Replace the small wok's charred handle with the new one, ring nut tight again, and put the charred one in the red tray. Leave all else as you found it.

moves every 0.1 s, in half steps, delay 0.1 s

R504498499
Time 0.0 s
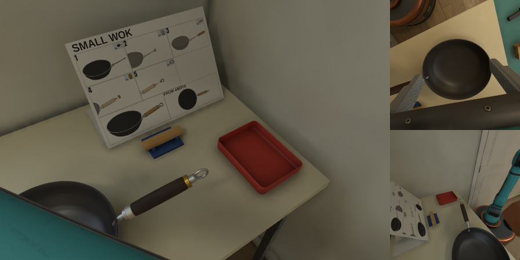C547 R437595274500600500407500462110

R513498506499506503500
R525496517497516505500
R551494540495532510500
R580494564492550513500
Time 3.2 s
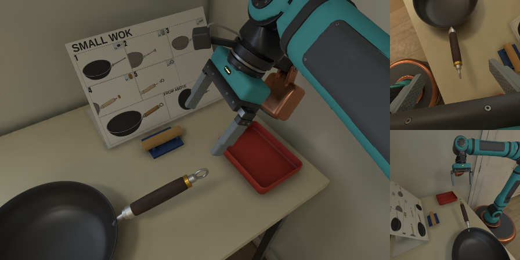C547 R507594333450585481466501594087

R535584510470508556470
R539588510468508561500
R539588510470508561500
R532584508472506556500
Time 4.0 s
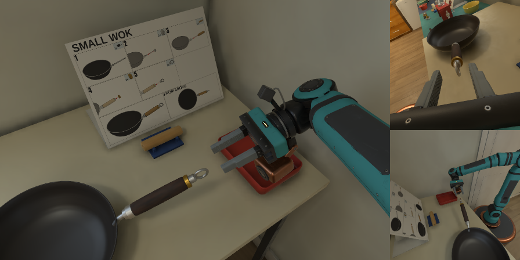C547 R515621335412535467469511594046

R492514494
hold
R499500496
hold
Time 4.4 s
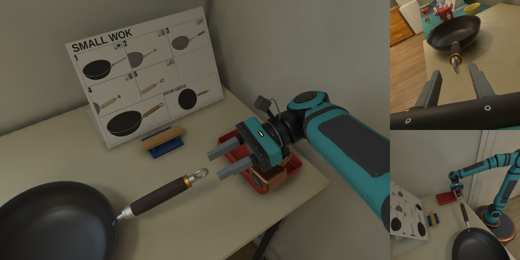C547 R514624335412534467469511594046

hold
hold
R495500497502500499500
R490502495504498501500
R478506490507498502500
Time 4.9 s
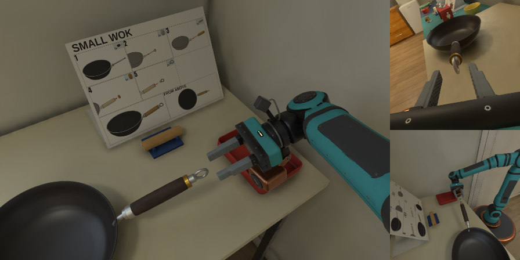C547 R513624335412534467469511594046

R470510487510496505500
R466514486512496504500
R466514486512496504500
R473512488509496503500
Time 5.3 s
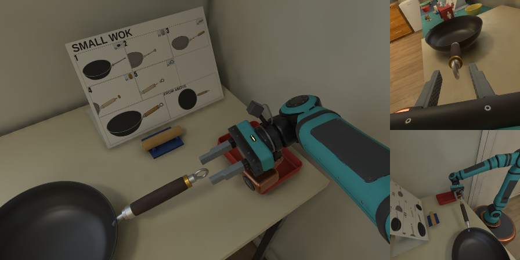C547 R508626333412534467466505594046

R480508490508498504500
hold
hold
hold
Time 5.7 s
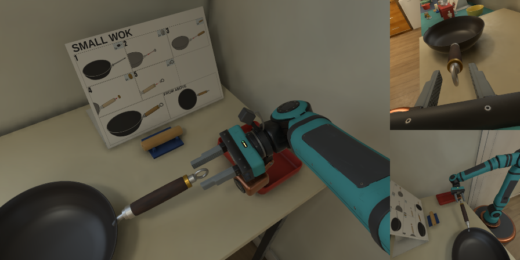C547 R505628332412534467465500594046

R499498498500500500460
R499498498500500500460
R499498498500500500462
hold
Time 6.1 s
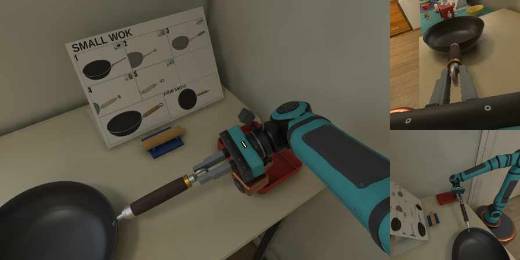C547 R505628332412534467465500594006

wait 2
R499498498504498501500
R499498498521492508500
R499498498545482515500
R501498497574472526500
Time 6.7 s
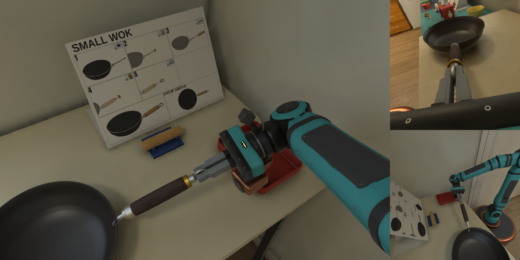C547 R505628332412534467462493592005

R501498497596464536500
R501498497611458541500
R499498498616456544500
R499498498618456543500
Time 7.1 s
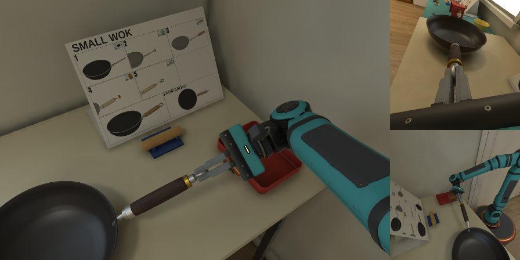C547 R505628331412534466452438562005

R499498498618456543500
R499498498616456544500
R499498498616456544500
R499498498616456544500
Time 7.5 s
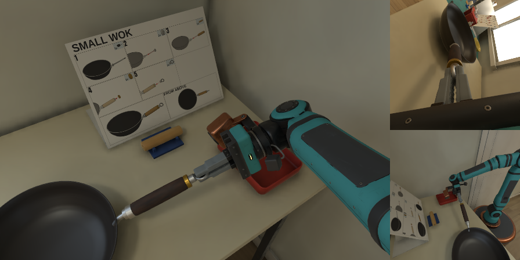C547 R505628332412534466470406482005

R499498498616456546500
R499498498616456546500
R499496498616456546500
R499496498616456546500
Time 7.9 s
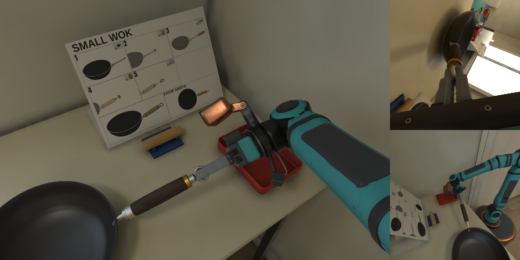C547 R505628332412535466501432426005

R499496498616456546500
R501496497616456546500
R501496497616456546500
R499496498616454546500
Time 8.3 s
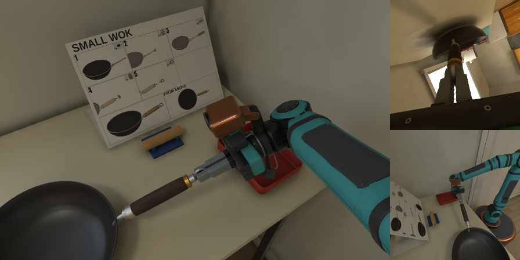C547 R505628331412535467535500406005

R499496498609456542500
R499496498577470529500
R499496498539484516540
R499498498512494504540
